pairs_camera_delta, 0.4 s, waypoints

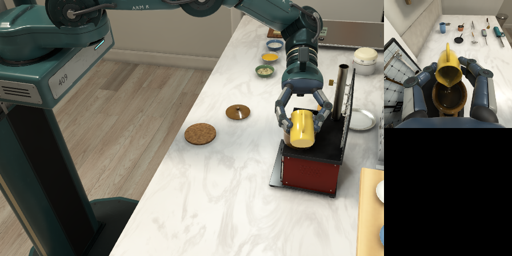R 203 -6 736, -11 90 -43, -98 -3 19, 33, tips 0 -24 122, 10 23 123, -10 24 123. Camera 1436, -10 -77 -63

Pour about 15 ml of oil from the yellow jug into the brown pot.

position x=+1 y=-2 z=+0 rotation rx=-7.8 ry=-0.2 rz=+1.6 grip=-15 thumb thumb_x=+0 thumb_y=+14 thumb_z=-4 index index_x=+0 index_y=-10 index_z=-2 middle middle_x=+0 middle_y=-10 middle_z=-2
